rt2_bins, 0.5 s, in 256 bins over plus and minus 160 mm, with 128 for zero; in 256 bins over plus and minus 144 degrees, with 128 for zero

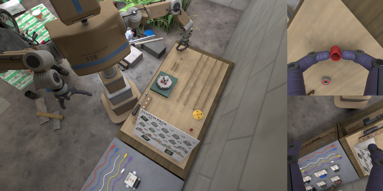R 340 -228 1274, 0 0 -100, 0 100 0, 126, tips 0 -74 146, 0 74 147. L 94 713 864, 0 0 -100, 25 97 0, 17, tips 0 18 131, 0 -16 131. Base. Camera 755 -20 1961, -36 16 -92, 48 88 -4

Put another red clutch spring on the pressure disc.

0 128 128 128 128 128 128 0 128 128 128 128 128 128 128 128 128 128 128 128 255 128 126 126 128 131 126 128 128 128
